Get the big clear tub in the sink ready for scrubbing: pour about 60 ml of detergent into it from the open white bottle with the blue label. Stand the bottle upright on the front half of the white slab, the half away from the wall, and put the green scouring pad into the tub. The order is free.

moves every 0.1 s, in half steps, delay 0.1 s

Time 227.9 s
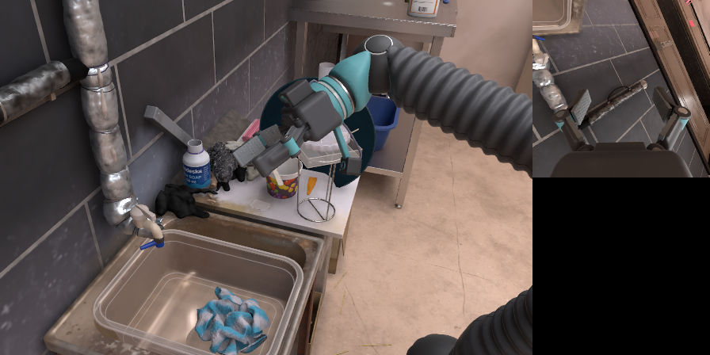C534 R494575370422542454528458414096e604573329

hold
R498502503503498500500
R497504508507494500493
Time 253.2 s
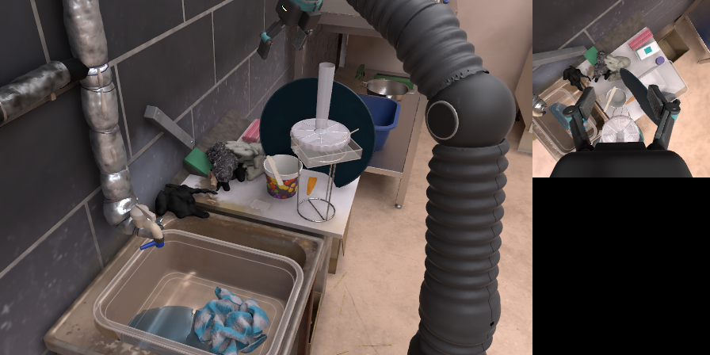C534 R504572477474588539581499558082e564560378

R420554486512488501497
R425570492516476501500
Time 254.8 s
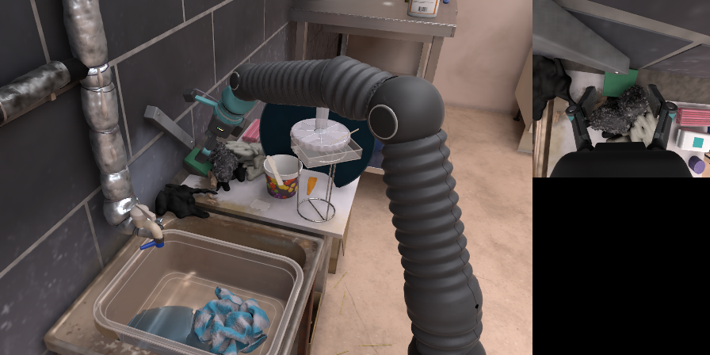C534 R465635484453583528517477596078e550566392

hold
R496508502
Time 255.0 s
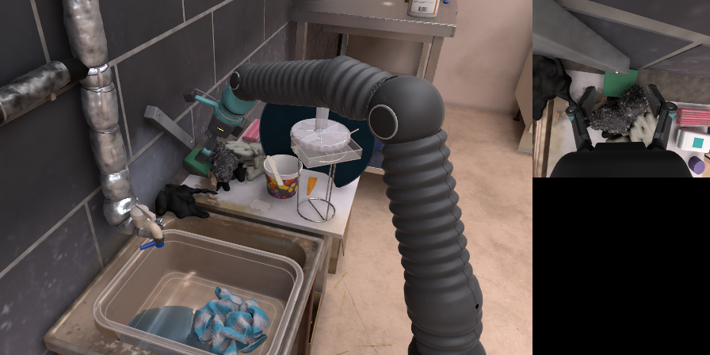C534 R465634484453583528518477596078e550566392

R489518505
R482528509
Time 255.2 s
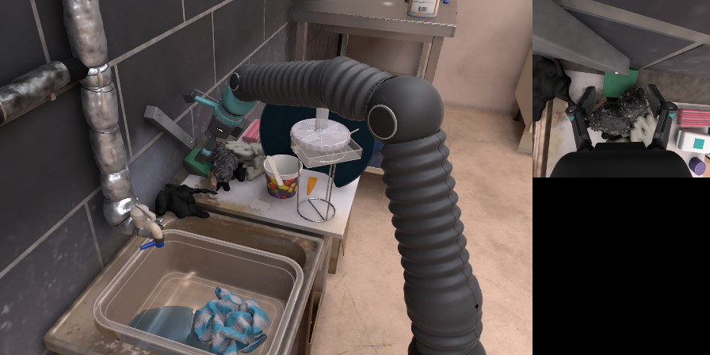C534 R464636484453583528518477596078e549567393

R478534511
R479536510
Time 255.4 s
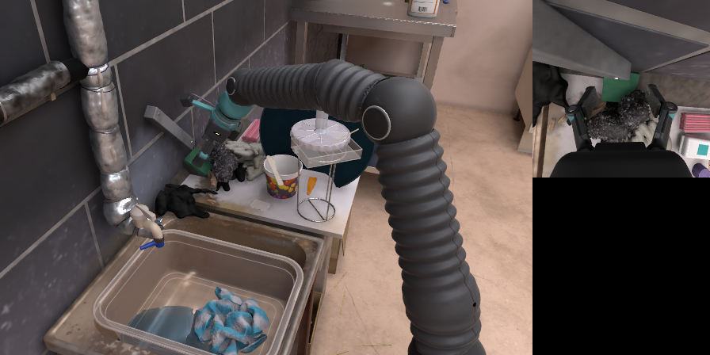C534 R462640486453584528518478596078e547569395

R482528509
R485522507
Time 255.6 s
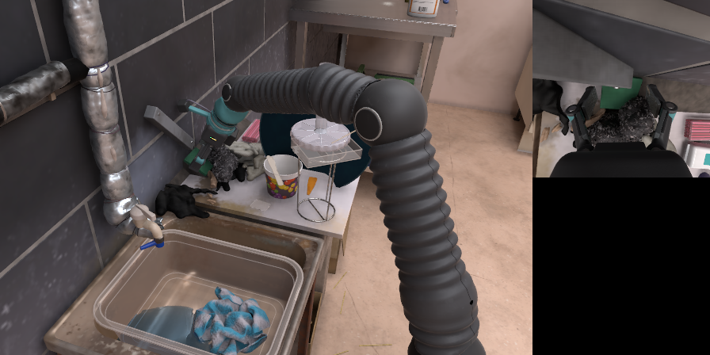C534 R460643487453584528518477596078e545570397

R489518505500500500492
R493510500
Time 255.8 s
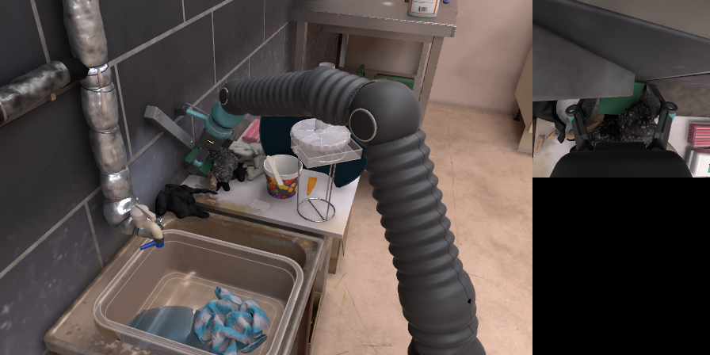C534 R458645487453584528518477596078e544571398

R496504495500500500483
R499500492
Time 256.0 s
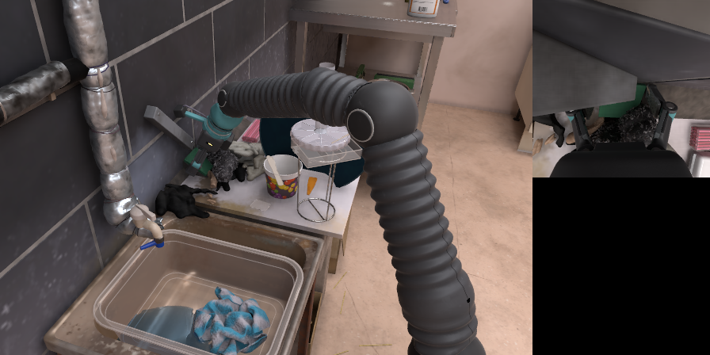C534 R458646487453584528518477596078e544571398

R499500492500500500474
R496502488
